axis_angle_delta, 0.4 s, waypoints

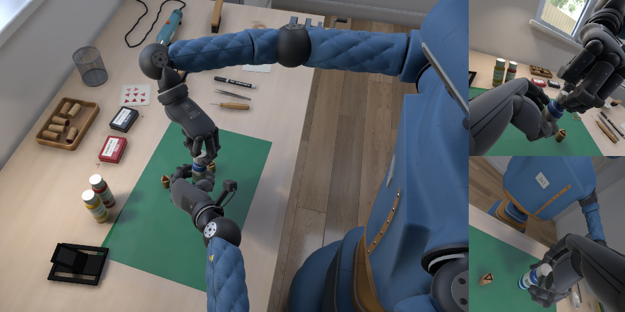R 576 -15 164, 2 24 -97, -91 41 8, 21, tips 17 27 124, 25 65 124, 6 64 124, -14 43 57. L 580 4 110, 3 -86 -51, -100 -2 -2, 30, tips 18 -22 124, 25 -68 125, 6 -68 124, -14 -43 56. Camera 369 458 863, 15 -56 -81, -97 -25 -1

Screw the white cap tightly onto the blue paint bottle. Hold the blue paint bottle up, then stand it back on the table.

right position: 0.1 0.1 -0.6; rotation: 0.01 0.21 -0.98 3.1; gripper: 0.4; thumb: 0.3 2.8 -1.0; index: -0.1 -1.4 -0.4; middle: 0.0 -1.4 -0.6; ring: 0.0 0.0 0.0
left position: 0.0 0.0 0.0; rotation: 0.07 -0.27 0.96 0.8; gripper: 1.3; thumb: 0.2 -3.0 -1.0; index: -0.1 1.6 -0.5; middle: 0.0 1.5 -0.5; ring: 0.0 0.1 0.1
